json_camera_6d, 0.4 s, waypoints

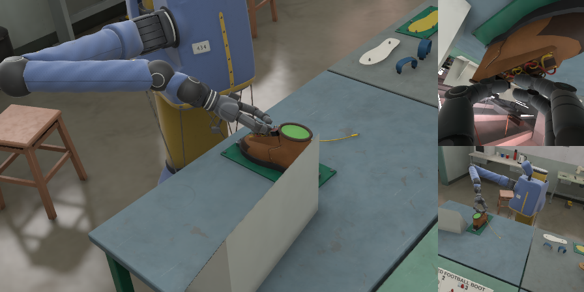R 148 -54 1712, 89 41 20, -6 -32 94, 8, tips 0 -17 159, 15 14 160, -15 14 160. Base. Camera 1911, -9 -80 -59
{"arm": {"position": [0.148, -0.054, 1.712], "rotation": [-0.446, 0.856, 0.263, -0.061, -0.322, 0.945], "gripper": 0.008, "thumb": [0.000, -0.017, 0.159], "index": [0.015, 0.014, 0.160], "middle": [-0.015, 0.014, 0.160]}, "base": [0.000, 0.000, 0.000]}

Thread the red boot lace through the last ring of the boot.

{"arm": {"position": [0.135, -0.074, 1.706], "rotation": [-0.463, 0.868, 0.179, -0.118, -0.260, 0.958], "gripper": 0.007, "thumb": [0.000, -0.016, 0.159], "index": [0.015, 0.014, 0.160], "middle": [-0.015, 0.014, 0.160]}, "base": [0.000, 0.000, 0.000]}
